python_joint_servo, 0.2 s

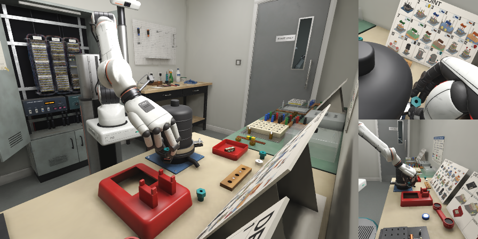R joints 16 16 109 39 40 -63, 659 -34 89, -3 27 -96, 100 10 -1, 18, tips 21 47 176, 34 86 178, 9 86 178, -14 58 83, -30 58 75. Torso joints 465. Base. Camera 1122 -361 361, -74 61 -29, 63 77 1
arm.servo_j([0.282, 0.275, 1.894, 0.673, 0.698, -1.096])
arm.gripper.move(0.018)
arm.move_thumb(0.021, 0.047, 0.176)
arm.move_index(0.034, 0.086, 0.178)
arm.move_middle(0.009, 0.086, 0.178)
arm.move_ring(-0.014, 0.058, 0.083)
arm.move_little(-0.030, 0.058, 0.075)
torso.move(0.465)
base.move(0.000, 0.000, 0.000)

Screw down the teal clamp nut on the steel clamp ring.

arm.servo_j([0.250, 0.227, 1.959, 0.673, 0.559, -0.916])
arm.gripper.move(0.004)
arm.move_thumb(0.021, 0.050, 0.176)
arm.move_index(0.034, 0.086, 0.177)
arm.move_middle(0.009, 0.085, 0.177)
arm.move_ring(-0.014, 0.057, 0.084)
arm.move_little(-0.030, 0.058, 0.076)
